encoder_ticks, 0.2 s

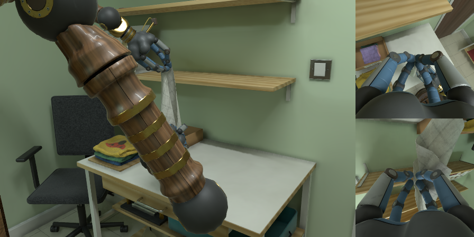R joints 62 33 -118 103 117 39 -132, 717 10 211, 94 33 -4, -21 68 70, 17, tips 0 -19 178, 17 0 178, 0 17 178, -17 0 177. L joints 49 109 -102 126 50 -42 -145, 723 64 479, 64 -38 -67, 14 -80 58, 3, tips 0 13 176, 11 1 175, 2 -10 175, -10 3 174. Torso joints 453. Base. Camera -221 -721 617, 76 59 -28, 61 -79 -4
2758,2421,700,3224,3383,2495,543,17,0,-19,178,17,0,178,0,17,178,-17,0,177,2600,3291,890,3485,2615,1567,399,3,0,13,176,11,1,175,2,-10,175,-10,3,174,453,0,0,2048

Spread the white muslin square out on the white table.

2757,2421,701,3225,3385,2496,541,7,0,-17,179,17,0,179,0,16,179,-17,0,178,2600,3291,890,3485,2615,1567,399,0,0,-4,165,-14,0,157,0,16,157,15,0,157,453,0,0,2048
